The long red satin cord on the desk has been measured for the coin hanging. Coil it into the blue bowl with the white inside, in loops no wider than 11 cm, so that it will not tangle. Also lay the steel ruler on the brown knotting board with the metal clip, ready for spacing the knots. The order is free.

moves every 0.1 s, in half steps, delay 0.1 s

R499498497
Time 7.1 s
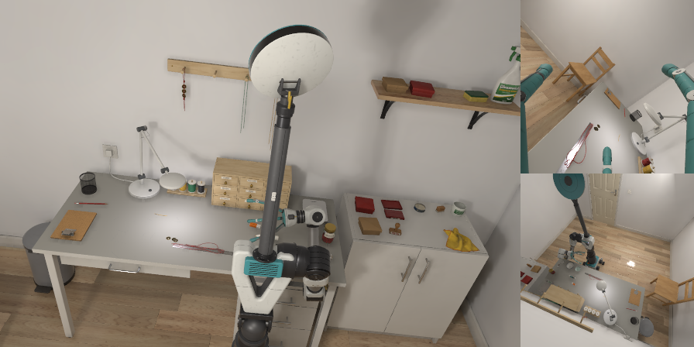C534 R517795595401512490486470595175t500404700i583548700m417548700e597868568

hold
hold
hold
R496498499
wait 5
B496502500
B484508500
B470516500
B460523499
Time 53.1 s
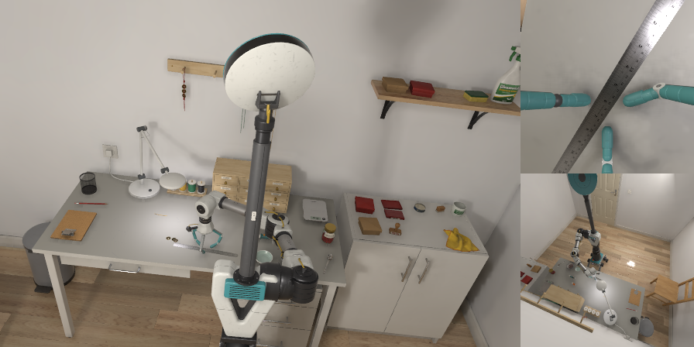C534 R467879625503600496513504599047t500470667i525515666m474515667e547799592

hold
Rt500500501
Ri502500503
hold
Rt500505500i497498502m504497500
hold
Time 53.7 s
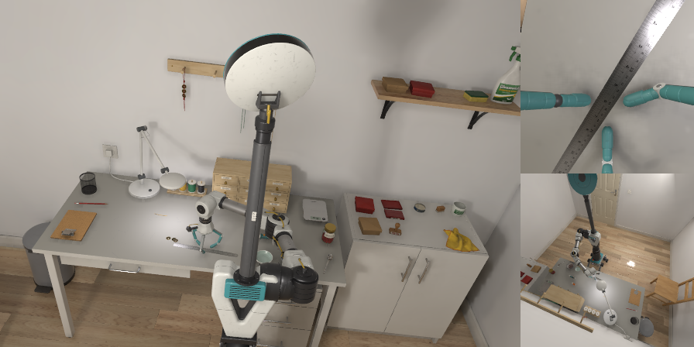C534 R467879625503600496513504599047t500470667i525515666m474515667e547799592

Rm504498500
Rt500504501i497498502m504498501
Rt500504501i497498502m504498501
Rt500504501i497498502m504498501
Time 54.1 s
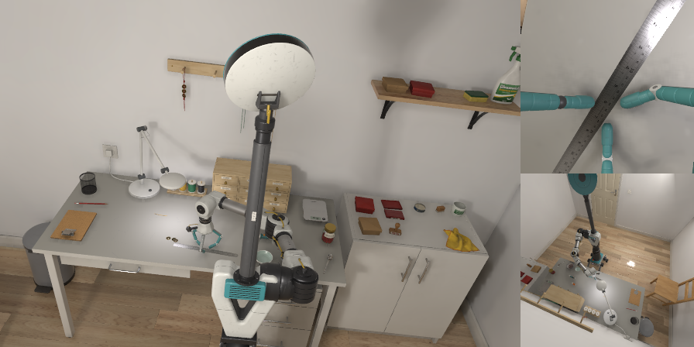C534 R467879625503600496513504599035t500476667i521512666m479512667e546799592

Rt500504501i497498502m504498501
Rt500504501i497498502m504498501
Rt500504501i497498502m504498501
Rt500499500i497498501m499500500
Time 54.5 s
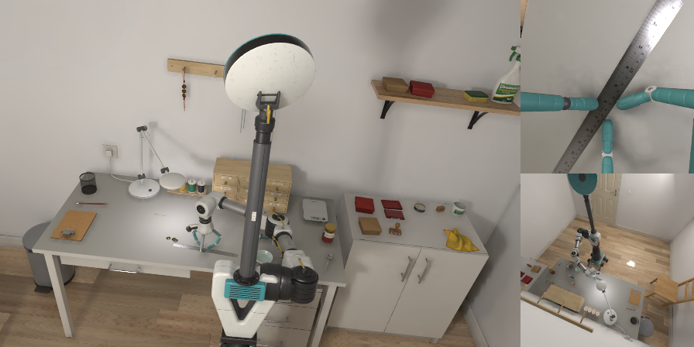C534 R467879625503600496513504599026t500480667i517510667m484510668e546799592

Rt500499500i496497501m499500500
hold
Ri497497501
Rt500501500i499499500m502499499
Rm502498499
hold
Ri499498500
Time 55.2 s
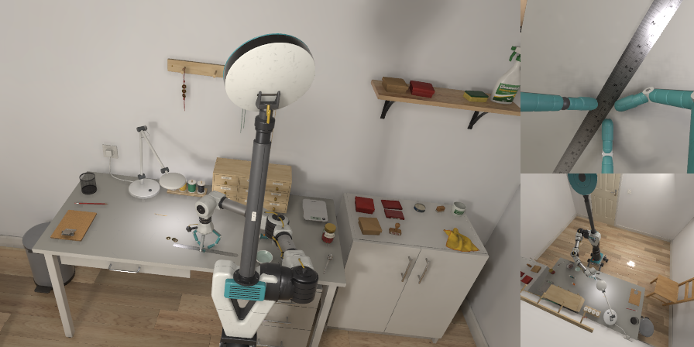C534 R467879625503600496513504599024t500479666i514509666m485509667e546799592

hold
R501502498
R501496498
R501488498
R501482498
R499472497t500503499m501500500
R499466497t500502499i499499500
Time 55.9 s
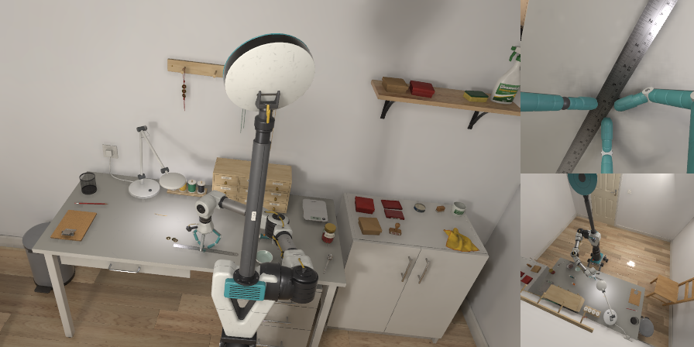C534 R467878625503600496513504599023t500479667i514509666m486508666e547799592

R499462497t500502500i499499500m501500500
R501458498t500501501i499500501m501500501
R498462499t500503501i497498501m503498501
R498474499t500504501i497498501m503498501
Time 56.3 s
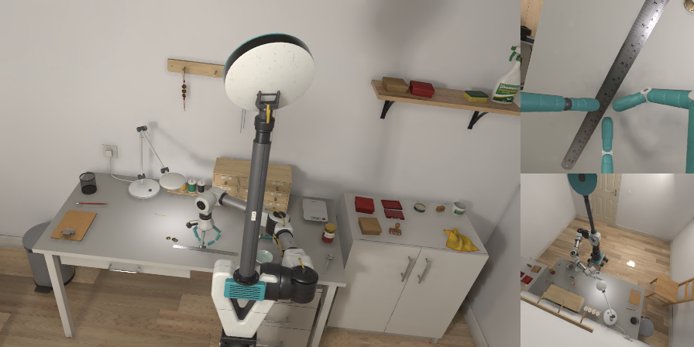C534 R467872625503600496513504599019t500482667i513507666m487508666e547795593

Rt500505500i496498500m504498500
Rt500505500i496498500m504498500
Rt500505500i496498500m504498500
Rt500505500i496498500m504497500
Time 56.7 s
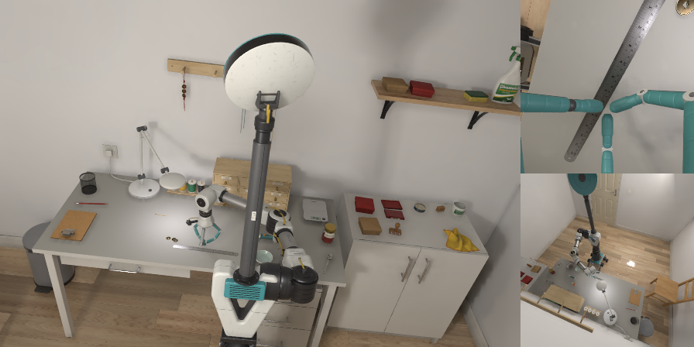C534 R467869625503600496513504599009t500488667i509505667m491506667e547794593

Rt500505500i496498500m504497500
Rt500496500i505503500m495503500
Rt500489500i511506500m490506500
Rt500483500i515509500m485509500
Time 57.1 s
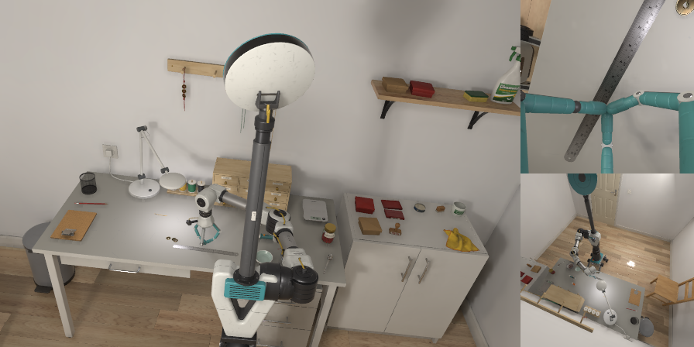C534 R467869625503600496513504599002t500492668i506503668m494503668e547794593

Rt500483500i516509500m485509500
hold
hold
Rm498501500
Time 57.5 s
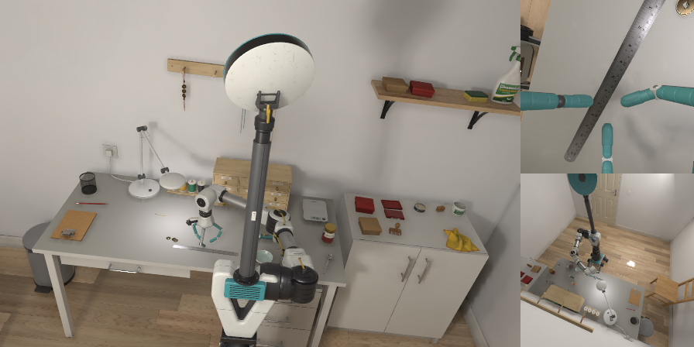C534 R467869625503600496513504599043t500472668i524514667m476514667e547794593

hold
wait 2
R499514497501496503500
R501530496500492504500
R501542496500490504500
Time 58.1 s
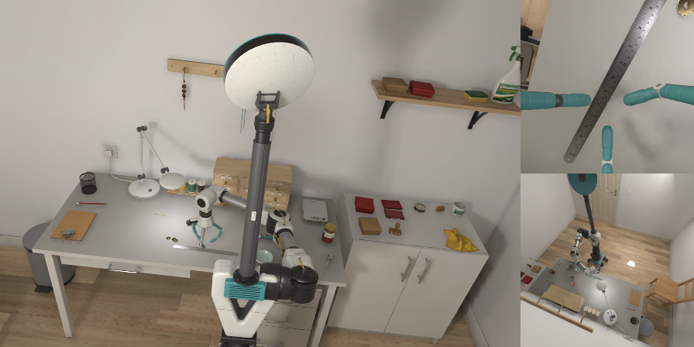C534 R467870625503600496512504599047t500470667i526515667m474515667e547794593

R501540498
R499532497501496503500
R499526497
R499522497
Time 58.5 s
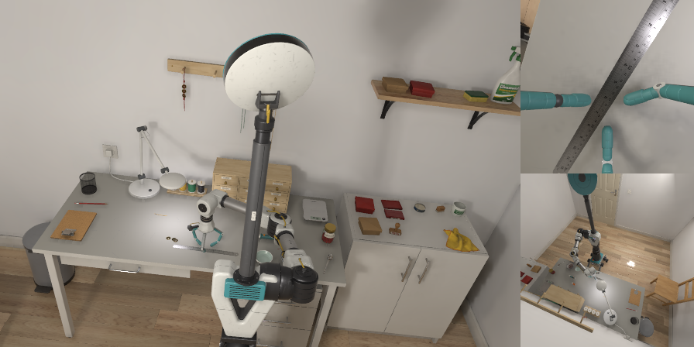C534 R467877625501600496508504600047t500470667i526515667m474515667e549798593

R499518497
hold
hold
Rt500502500i498499501m502499501
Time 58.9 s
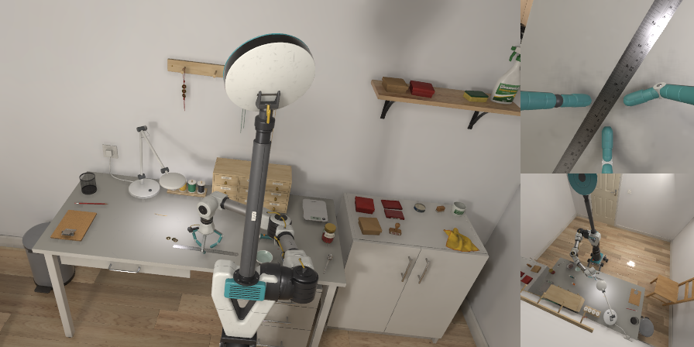C534 R467879625500600497508503600047t500471667i526515666m474515667e549800593

Rt500504500i496498501m504498501
hold
Rt500504501i497498501m504498501
Rt500504501i497498501m503498501
Rt500504501i497498501m503498501
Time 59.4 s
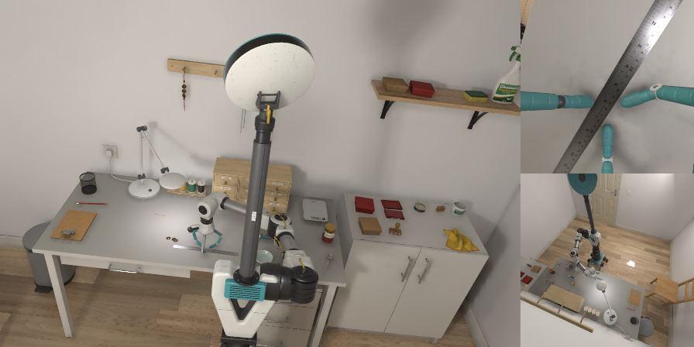C534 R467879625500600497508503600038t500475667i522513666m478513666e549800593

Rt500504501i497498501m504498501
Rt500504501i497498501m504498501
Rt500504501i496498501m504498501
Rt500504501i496498501m504497501
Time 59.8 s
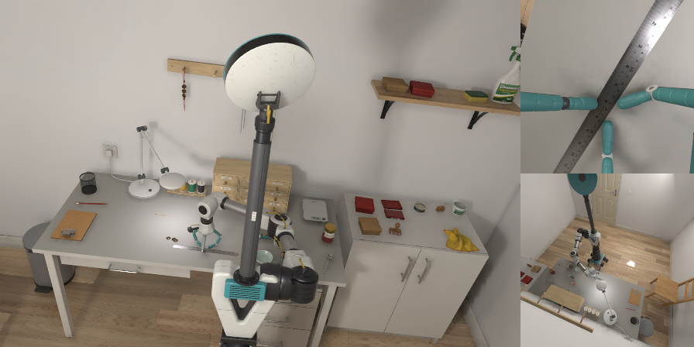C534 R467879625500600496508504600028t500480667i518510667m483510667e549800593

Rt500499501i501500501
R500508500t500499500m504497500
Rt500501499i499499499m501498499
Rt500503499i497498499m501498499
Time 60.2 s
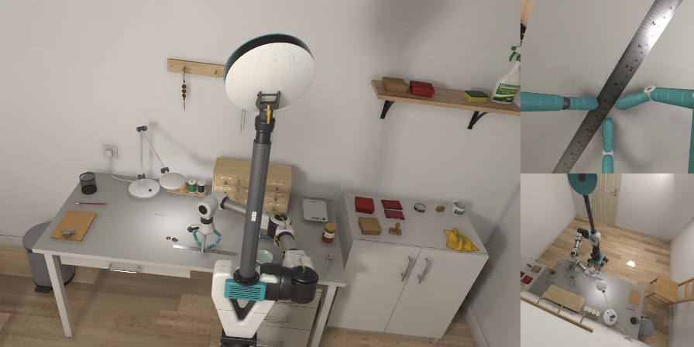C534 R467879625500600496508504600025t500479667i517509667m486509667e549800593

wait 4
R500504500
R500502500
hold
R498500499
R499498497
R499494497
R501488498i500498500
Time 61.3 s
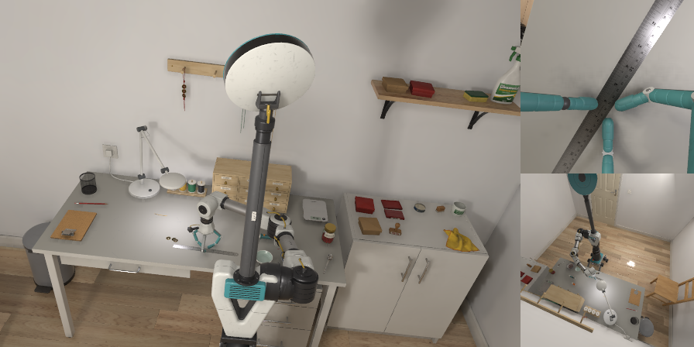C534 R467879625500600496508504600024t500480667i515509667m486509667e549800593

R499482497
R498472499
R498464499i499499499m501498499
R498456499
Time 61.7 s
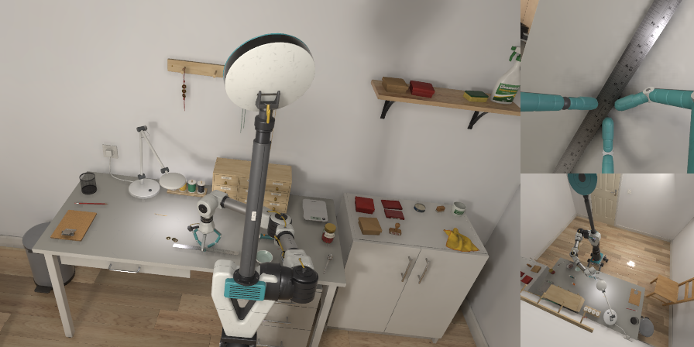C534 R467877625500600496508504600024t500480668i515509667m486509667e549798593

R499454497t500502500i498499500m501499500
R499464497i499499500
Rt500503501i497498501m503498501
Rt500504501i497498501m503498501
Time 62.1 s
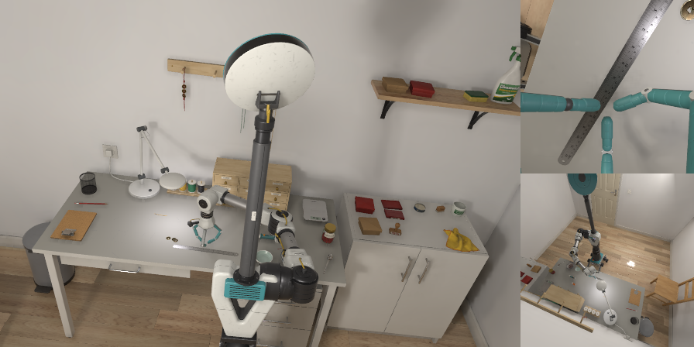C534 R467870625500600497508503600018t500484667i513508666m487507666e550794594

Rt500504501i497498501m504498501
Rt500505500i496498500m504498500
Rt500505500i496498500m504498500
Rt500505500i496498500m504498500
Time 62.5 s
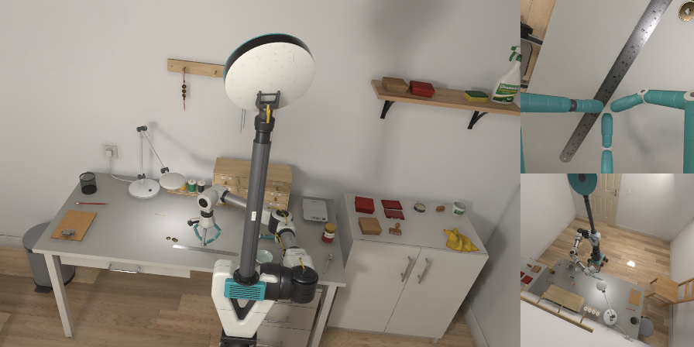C534 R467869625500600496508504600009t500489668i510505667m491505667e550794594

Rt500505500i496498500m504498500
Rt500494500i505503500m494504500
Rt500487500i511506500m488507500
Rt500482500i515509500m484509500
